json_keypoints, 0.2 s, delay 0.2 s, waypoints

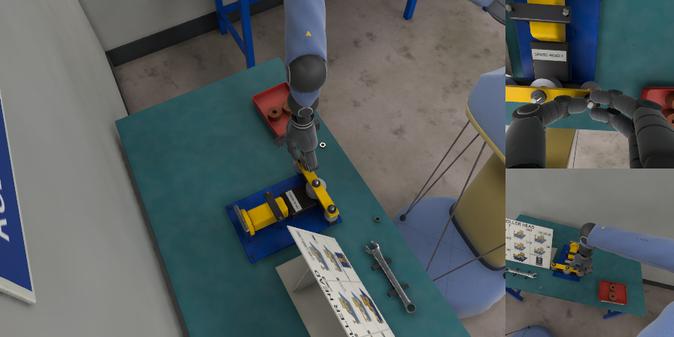R 627 -242 117, 0 1 -100, 6 -100 -1, 3, tips 0 -15 158, 15 10 160, -15 11 160. Base. Camera 909 352 1182, -11 -50 -86, -93 35 -8
{"arm": {"points": [627.3, -243.1, 236.8, 626.1, -230.9, 116.9, 627.6, -253.8, 116.8], "thumb": [0.0, -15.0, 157.9], "index": [15.2, 9.6, 160.0], "middle": [-15.2, 11.2, 160.3]}, "base": [0.0, 0.0, 0.000]}

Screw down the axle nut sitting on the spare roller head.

{"arm": {"points": [628.2, -242.3, 236.5, 631.5, -232.7, 116.5, 624.8, -251.6, 116.5], "thumb": [0.0, -8.0, 155.1], "index": [15.2, 4.0, 157.0], "middle": [-15.2, 2.8, 155.9]}, "base": [0.0, -0.1, -0.001]}
